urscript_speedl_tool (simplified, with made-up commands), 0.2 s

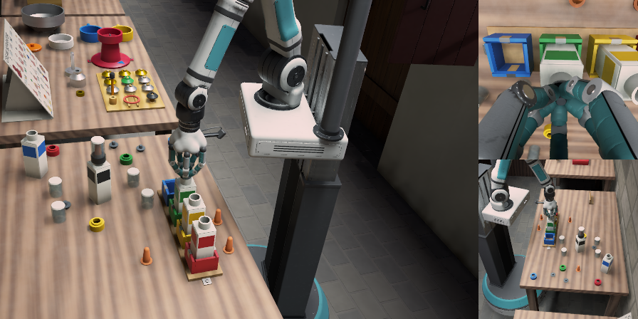R -55 903 1234, 0 100 0, -55 0 -83, 9, tips 0 -10 147, 13 -4 147, 9 12 147, -6 10 147, -9 -3 147. Base. Camera 1093, 6 56 82, 99 -11 0

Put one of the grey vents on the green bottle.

speedl(in_tool([0.005, 0.002, 0.000, 0.00, 0.00, 0.04]), a=5)
rq_move(240)
set_thumb([0.000, -0.020, 0.005])
set_index([0.021, -0.005, 0.010])
set_middle([0.010, 0.025, 0.010])
set_ring([-0.015, 0.020, 0.010])
set_little([-0.015, -0.005, 0.005])
set_base([0.000, 0.000, 0.00])
